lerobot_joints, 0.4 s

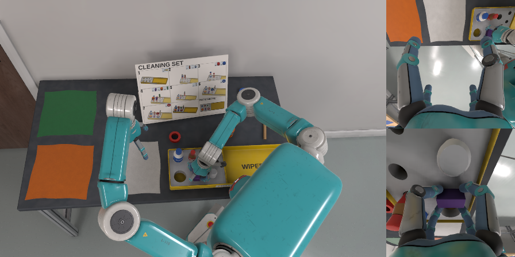R joints 69 27 -76 116 63 -86 10, 330 -21 854, 10 11 -99, -3 99 11, 44, tips 0 -28 122, 31 0 123, 0 30 123, -30 0 123. L joints 111 48 -70 72 -69 110 -37, 491 174 1222, 0 0 -100, 0 -100 0, 126, tips 0 73 123, 73 0 123, 0 -73 123, -73 0 123. Torso joints 442. Base. Camera 87 436 2167, 27 -41 -87, -75 -66 8
{"right_j1.pos": 68.9, "right_j2.pos": 26.7, "right_j3.pos": -76.3, "right_j4.pos": 116.1, "right_j5.pos": 63.0, "right_j6.pos": -85.9, "right_j7.pos": 9.7, "right_grip.pos": 35, "right_thumb_x.pos": 0.0, "right_thumb_y.pos": -28.0, "right_thumb_z.pos": 122.0, "right_index_x.pos": 30.5, "right_index_y.pos": 0.0, "right_index_z.pos": 123.0, "right_middle_x.pos": 0.0, "right_middle_y.pos": 29.6, "right_middle_z.pos": 122.7, "right_ring_x.pos": -29.6, "right_ring_y.pos": 0.0, "right_ring_z.pos": 122.8, "left_j1.pos": 111.2, "left_j2.pos": 47.7, "left_j3.pos": -69.8, "left_j4.pos": 71.6, "left_j5.pos": -69.0, "left_j6.pos": 110.4, "left_j7.pos": -37.1, "left_grip.pos": 100, "left_thumb_x.pos": 0.0, "left_thumb_y.pos": 72.7, "left_thumb_z.pos": 123.1, "left_index_x.pos": 72.8, "left_index_y.pos": 0.0, "left_index_z.pos": 123.1, "left_middle_x.pos": 0.0, "left_middle_y.pos": -72.8, "left_middle_z.pos": 123.1, "left_ring_x.pos": -72.8, "left_ring_y.pos": 0.0, "left_ring_z.pos": 123.1, "t1.pos": 442.2, "forward.pos": 0.0, "left.pos": 0.0, "turn_left.pos": 0.0}

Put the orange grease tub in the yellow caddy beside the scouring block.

{"right_j1.pos": 73.7, "right_j2.pos": 26.0, "right_j3.pos": -71.9, "right_j4.pos": 114.9, "right_j5.pos": 72.4, "right_j6.pos": -91.3, "right_j7.pos": 9.4, "right_grip.pos": 39, "right_thumb_x.pos": 0.0, "right_thumb_y.pos": -31.2, "right_thumb_z.pos": 123.0, "right_index_x.pos": 31.2, "right_index_y.pos": 0.0, "right_index_z.pos": 123.3, "right_middle_x.pos": 0.0, "right_middle_y.pos": 31.8, "right_middle_z.pos": 122.7, "right_ring_x.pos": -31.8, "right_ring_y.pos": 0.0, "right_ring_z.pos": 122.8, "left_j1.pos": 111.2, "left_j2.pos": 47.7, "left_j3.pos": -69.8, "left_j4.pos": 71.6, "left_j5.pos": -69.0, "left_j6.pos": 110.4, "left_j7.pos": -37.1, "left_grip.pos": 100, "left_thumb_x.pos": 0.0, "left_thumb_y.pos": 72.7, "left_thumb_z.pos": 123.1, "left_index_x.pos": 72.8, "left_index_y.pos": 0.0, "left_index_z.pos": 123.1, "left_middle_x.pos": 0.0, "left_middle_y.pos": -72.8, "left_middle_z.pos": 123.1, "left_ring_x.pos": -72.8, "left_ring_y.pos": 0.0, "left_ring_z.pos": 123.1, "t1.pos": 442.2, "forward.pos": 0.0, "left.pos": 0.0, "turn_left.pos": 0.0}
